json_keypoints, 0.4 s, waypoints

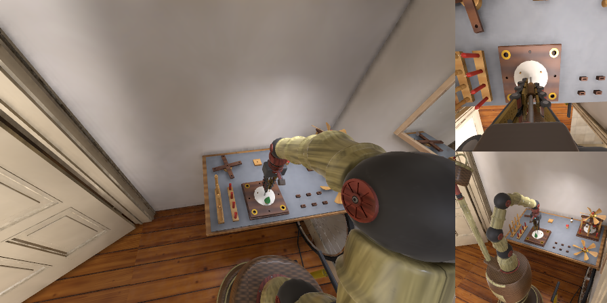R 467 -5 141, 0 0 -100, 18 -98 0, 12. Base. Camera 55 193 825, 69 1 -72, 2 -100 0
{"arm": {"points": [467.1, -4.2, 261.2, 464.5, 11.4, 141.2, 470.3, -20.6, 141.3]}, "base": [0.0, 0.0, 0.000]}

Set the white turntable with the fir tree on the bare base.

{"arm": {"points": [466.8, -3.8, 260.3, 461.7, 27.9, 140.1, 472.5, -36.8, 140.5]}, "base": [0.4, 0.2, 0.000]}
